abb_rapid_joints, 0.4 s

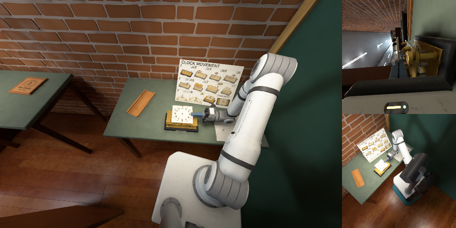R joints 11 53 124 68 92 93, 411 145 104, -20 98 0, 0 0 -100, 1. Torso joints 469. Base. Camera -8 169 708, 53 15 -83, 27 -96 0
MoveAbsJ [10.6,52.9,123.7,68.1,91.5,93.4], vmax, fine, tool0;
g_MoveTo 1.3;
Set_torso [469.0];
Set_base [0.0,0.0,0.0];

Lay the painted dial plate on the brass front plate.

MoveAbsJ [10.6,54.5,122.9,68.1,91.3,92.5], vmax, fine, tool0;
g_MoveTo 0.0;
